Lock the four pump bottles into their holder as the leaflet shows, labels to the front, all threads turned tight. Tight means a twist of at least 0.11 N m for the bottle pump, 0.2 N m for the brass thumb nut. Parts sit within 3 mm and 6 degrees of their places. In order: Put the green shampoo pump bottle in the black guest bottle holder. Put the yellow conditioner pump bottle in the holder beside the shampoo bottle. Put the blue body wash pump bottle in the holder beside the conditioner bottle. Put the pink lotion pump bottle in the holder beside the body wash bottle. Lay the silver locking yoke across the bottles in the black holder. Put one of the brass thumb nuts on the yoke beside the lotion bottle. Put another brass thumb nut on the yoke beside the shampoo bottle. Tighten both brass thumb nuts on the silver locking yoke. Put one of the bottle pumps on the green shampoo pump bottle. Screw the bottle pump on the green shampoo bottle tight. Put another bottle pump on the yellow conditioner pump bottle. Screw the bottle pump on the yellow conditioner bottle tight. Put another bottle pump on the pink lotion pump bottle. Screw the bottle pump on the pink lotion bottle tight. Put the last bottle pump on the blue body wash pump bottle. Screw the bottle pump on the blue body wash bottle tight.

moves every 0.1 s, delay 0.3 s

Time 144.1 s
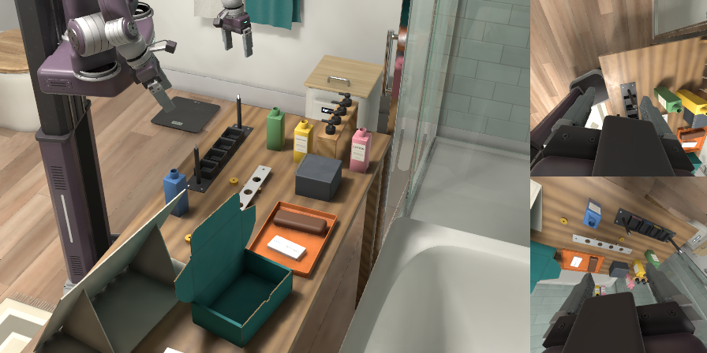C537 R435749663540590514480494598094e385638679 L477777779509600499569494428082e440653779

L520514455502529488496
L521513455502529486500
L522512452502529485500
L522511449504527483500
L518511447506524482500
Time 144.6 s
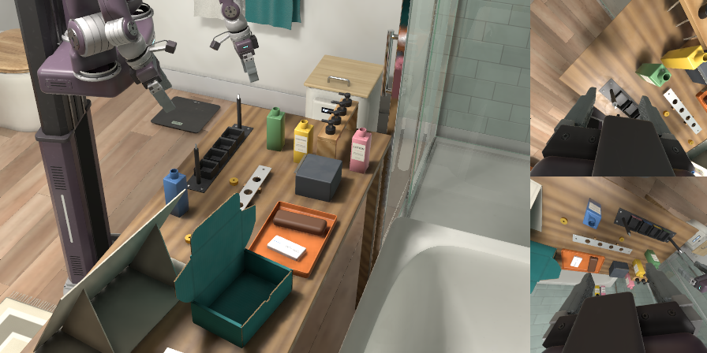C537 R436749663540590514480494598094e385638679 L488785755525597493518488402078e446662765

L512511459506519484500
L511507472504513488497
L506503486502506494497
hold
hold
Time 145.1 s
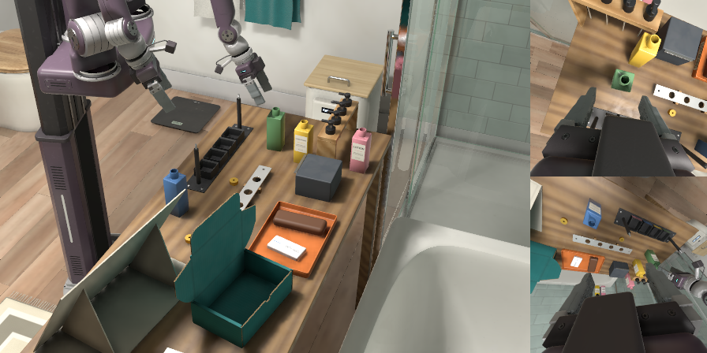C537 R436749663540590514480494598094e385638679 L499791734545588486474498404078e446674752

hold
hold
hold
hold
hold
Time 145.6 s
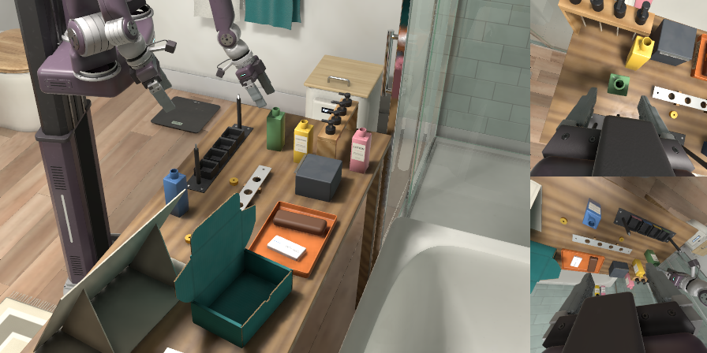C537 R435749663540590514480494598094e385638680 L500792732548587485471500404075e446676750

hold
hold
L498501497
L497501496
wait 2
L499500498
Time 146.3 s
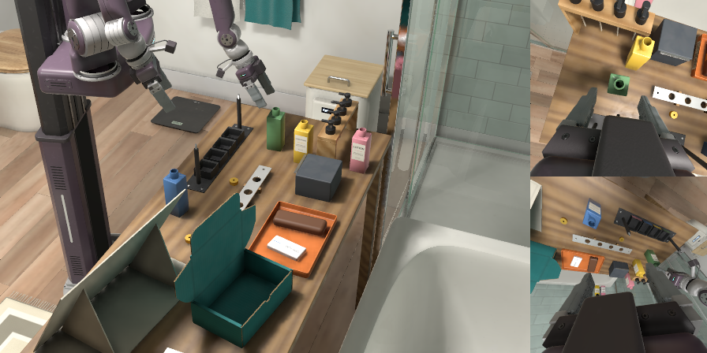C537 R435749663540590514480494598094e385638680 L500792732548587485471500404075e446676750

L499500499500501500497
L502504498
L507510496
L511516495500501499500
L512520494
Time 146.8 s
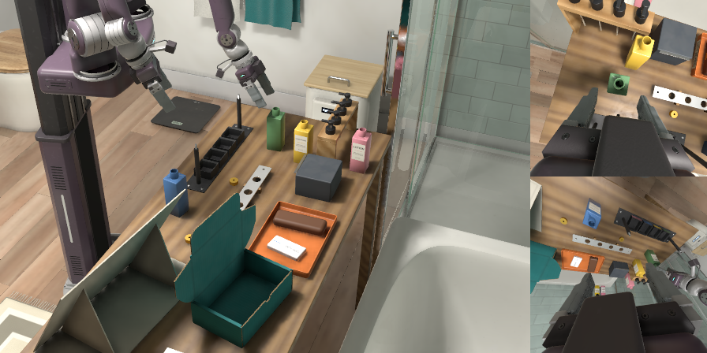C537 R435749663540590514480494598094e385638680 L500792732547587485470500405072e446677750

L511522494
L511521494500500500497
L509518495
L507515495
L504510496
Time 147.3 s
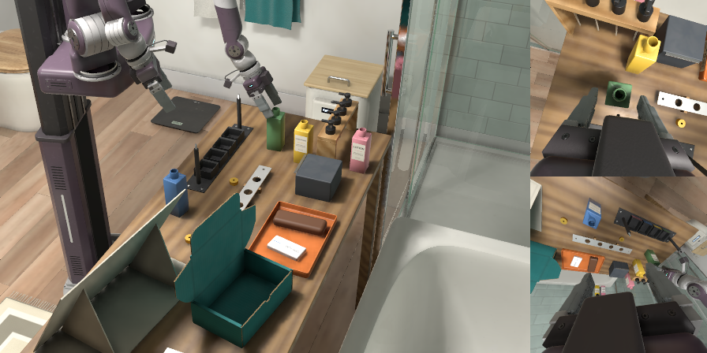C537 R436749663540590514480494598094e385638680 L506802731548587485469500405070e451685749

L501505497
L499501497
L499500497500500500465
hold
hold
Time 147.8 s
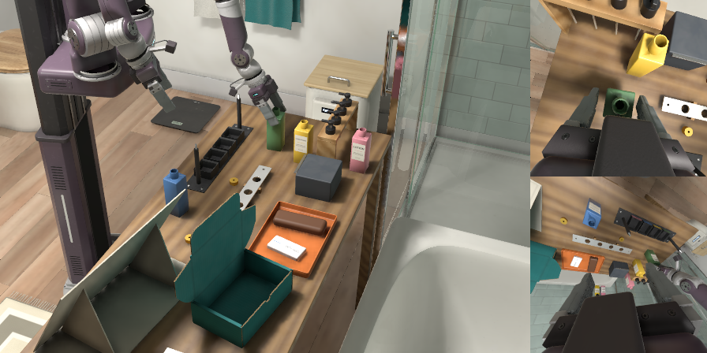C537 R436749663540590514480494598094e385638680 L509807730547587485469500405069e454692748

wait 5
L498500497
hold
hold
L499498497
L499488497
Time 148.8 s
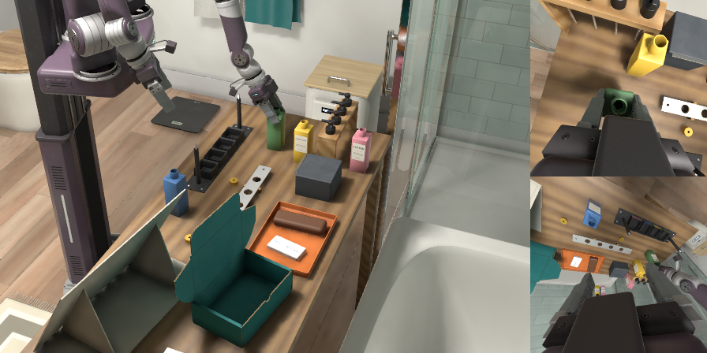C537 R436749663540590514480494598094e385638680 L509807730547587485469500405047e454692748

L499475497
L498461496500501499500
L498451496
L498445496500501500500
L496445497
L487447499500501500500
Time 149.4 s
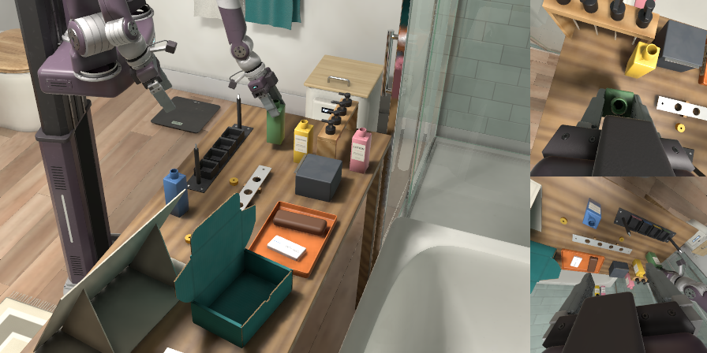C537 R436749663540590514480494598094e385638680 L509798730548587484469500405047e451684749

L476453501500502500500
L462466504
L452480507500501500500
L447497509500501500500
L448510511
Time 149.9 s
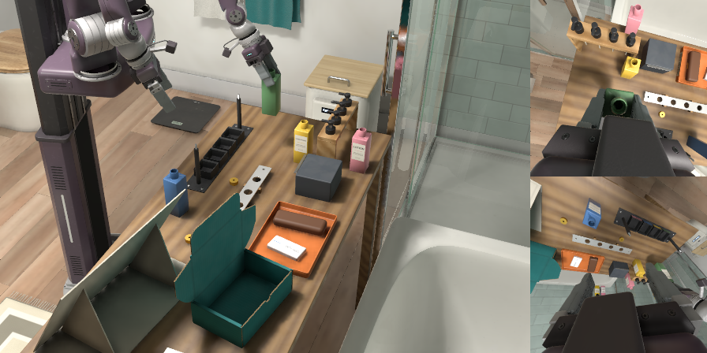C537 R436749663540590514480494598094e385638679 L504772731547586483466500406047e440662754

L456526509501502501500
L465539506
L477547502
L486547500500501501500
L493539499
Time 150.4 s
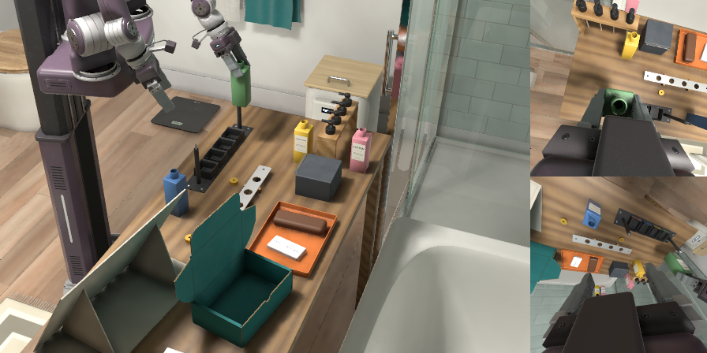C537 R435749663540590514480494598094e385638679 L480772737548586482465500406047e428657757

L496527499500501500500
L497514499
hold
L498500498
hold
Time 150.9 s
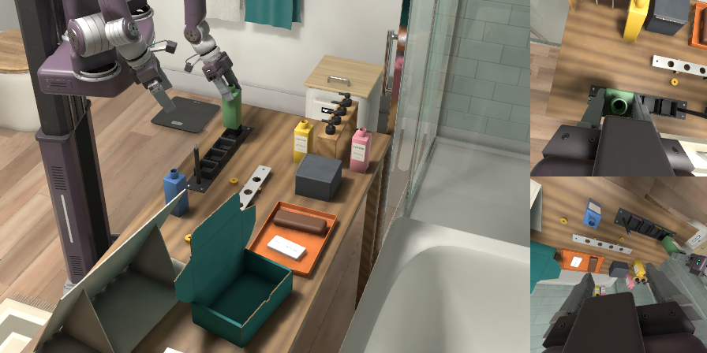C537 R436749663540590514480494598094e385638680 L474793738546587482463500407047e437673751

L499501498
L499509498
L499517498500500499500
L498521498
L498520499
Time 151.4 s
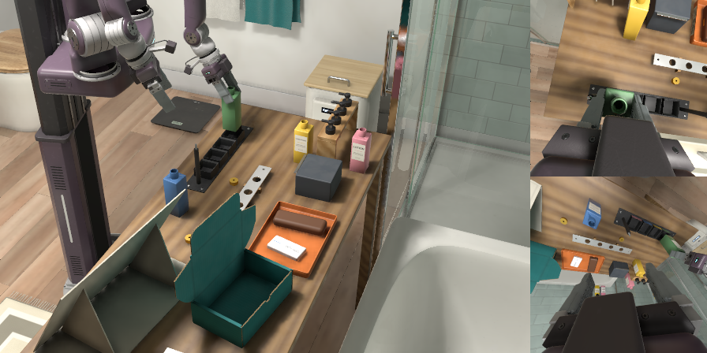C537 R435749663540590514480494598094e385638679 L474794738546587482463500407047e437674750

L498519499
L498517498
L498510498
hold
hold
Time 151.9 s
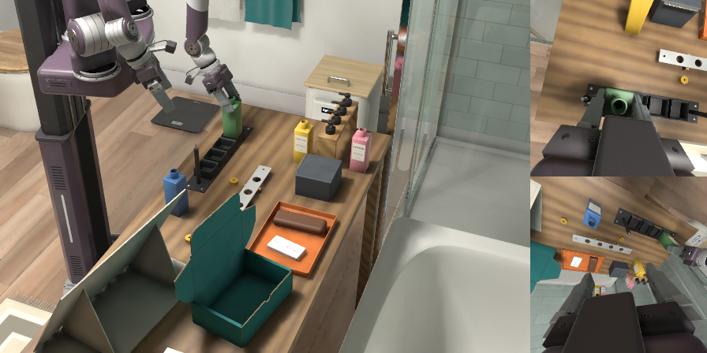C537 R435749663540590514480494598094e385638679 L474804739547586482463501407047e441684748

L498501498500500500510
hold
L498500498
hold
hold
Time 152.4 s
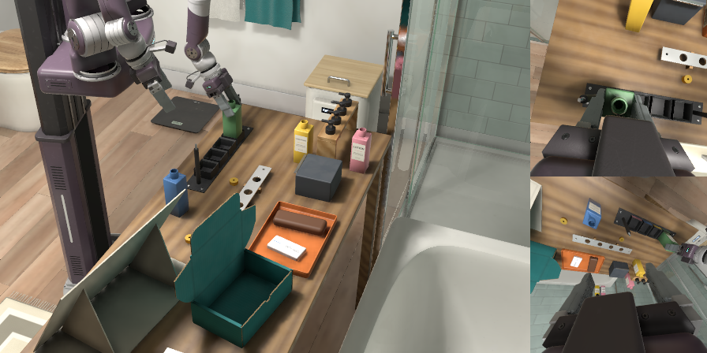C537 R435749663540590514480494598094e385638679 L474806739547586482463501407057e442687747

hold
L498490499500500500503
L499479500500500500507
L505470504500498500500
L512468511501495500505
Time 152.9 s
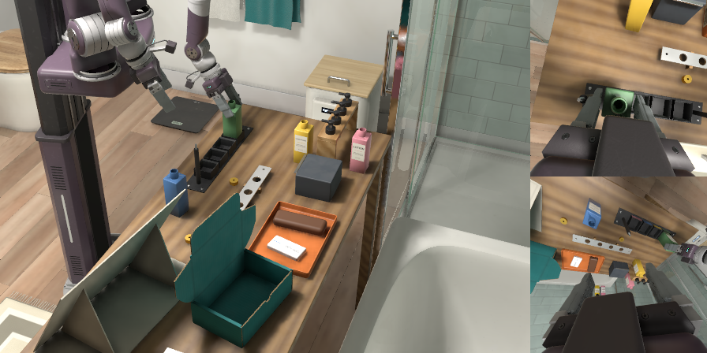C537 R436749663540590514480494598094e385638679 L474806739547586482463501407059e442686747

L523477522500492500500
L531489532500490500505
L533497535500489500500
L531498533501489500500
L524498525501491500500
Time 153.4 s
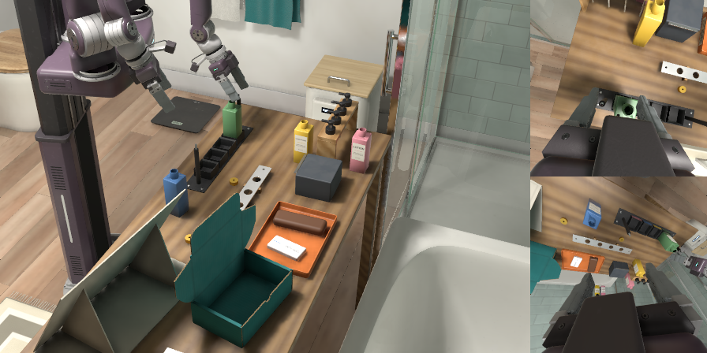C537 R435749663541590514480494598094e385638679 L480793746548586485470500405074e440674755

L516498517501493499500
L507498508
hold
hold
L499501498500500500500
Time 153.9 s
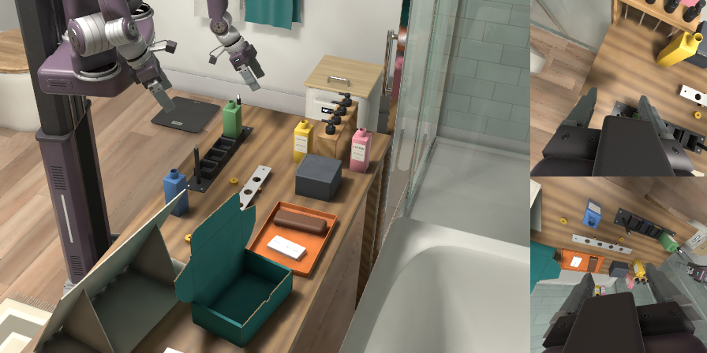C537 R436749663540590514480494598094e385638679 L493792760549587493485500401074e445674765

hold
hold
B501500499
B507499490
B519496473
B533493456
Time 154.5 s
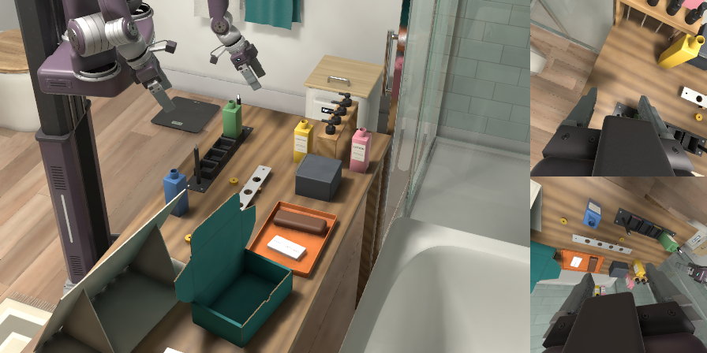C537 R436749663540590514480494598094e385638679 L494792760549587493485500401074e445674766

B542491443
B546489437
B545489439
B538491449
B527494463
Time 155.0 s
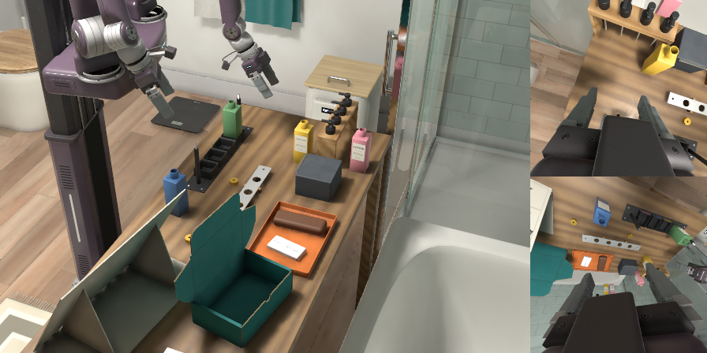C537 R438749653542590509491494599094e391639673 L507792742548587487474500403074e460674753

B513497482
hold
hold
hold
hold
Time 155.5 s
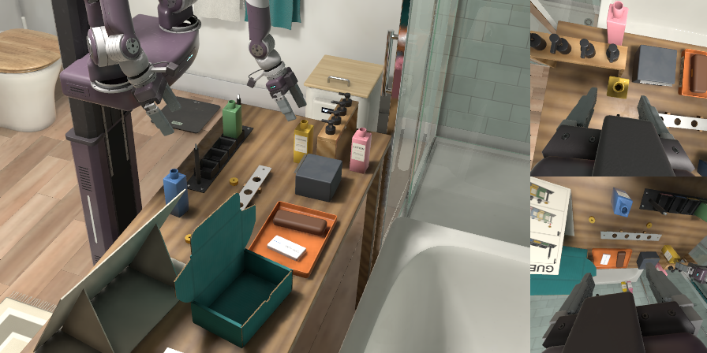C537 R441749636543590503507493600094e396638667 L523792713546587480459501409074e478673733

hold
hold
hold
hold
hold
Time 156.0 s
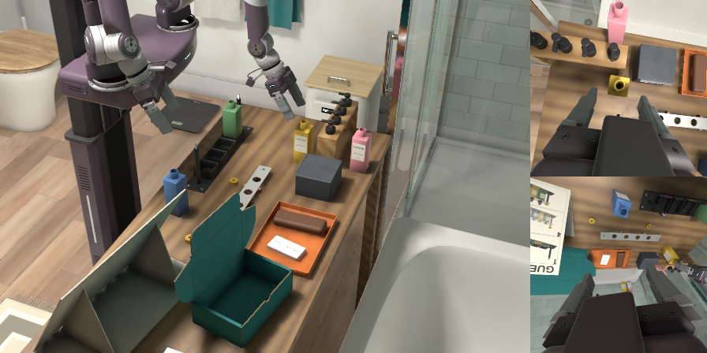C537 R441749636543590503506494600094e396638665 L523792714546587480459500409074e477674733

hold
R498502498 L497500499
L496500500
hold
L497500499
